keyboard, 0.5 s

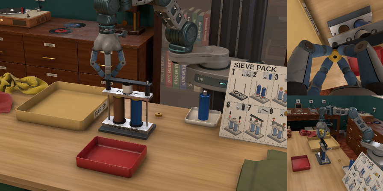R -130 548 1502, 0 100 -1, 10 -1 -100, 22, tips 0 -21 155, 21 0 156, 0 20 156, -20 0 156. Base. Camera 777, 0 39 92, 100 -1 0

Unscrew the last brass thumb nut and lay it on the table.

> r1 q63 x15
